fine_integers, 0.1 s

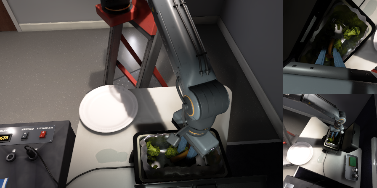R 235 744 97, 0 -1 -100, -3 -100 1, 29. Camera 504 909 728, -35 -54 -76, -84 55 0
23533,74447,9684,31351,-507,-25,2866

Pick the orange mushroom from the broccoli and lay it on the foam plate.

23564,74491,9612,31357,-506,-29,2564
